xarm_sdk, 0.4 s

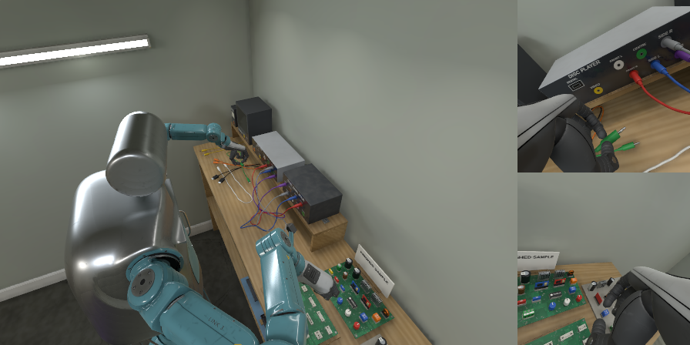R 436 -300 1023, 17 12 -98, 58 -82 0, 11, tips 17 28 106, 18 66 108, 7 43 74. L 475 446 935, -1 -22 -98, -96 -27 7, 0, tips 18 -35 107, 19 -57 107, 6 -45 63. Base. Camera 165 -598 1743, 28 73 -62, 92 -39 -4
right.set_servo_cartesian([436.2, -300.0, 1022.7, 180.0, -12.1, 35.1])
right.set_gripper_position(99)
right.move_thumb(17.2, 28.4, 106.5)
right.move_index(17.5, 65.6, 107.5)
right.move_middle(6.7, 43.5, 73.5)
left.set_servo_cartesian([475.4, 446.2, 935.0, 176.0, -11.8, -73.8])
left.set_gripper_position(4)
left.move_thumb(18.4, -35.3, 107.3)
left.move_index(18.9, -56.7, 106.9)
left.move_middle(6.4, -44.7, 62.9)
base.move(0.0, 0.0, 0.0)

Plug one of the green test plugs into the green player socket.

right.set_servo_cartesian([436.3, -299.7, 1022.5, 180.0, -12.1, 35.1])
right.set_gripper_position(103)
right.move_thumb(16.7, 28.2, 105.9)
right.move_index(17.7, 66.2, 107.7)
right.move_middle(6.7, 43.3, 73.2)
left.set_servo_cartesian([474.7, 445.7, 940.6, 175.3, -11.8, -72.2])
left.set_gripper_position(0)
left.move_thumb(20.4, -56.2, 92.3)
left.move_index(22.3, -40.0, 95.7)
left.move_middle(6.5, -44.8, 62.9)
base.move(0.0, 0.1, 0.0)
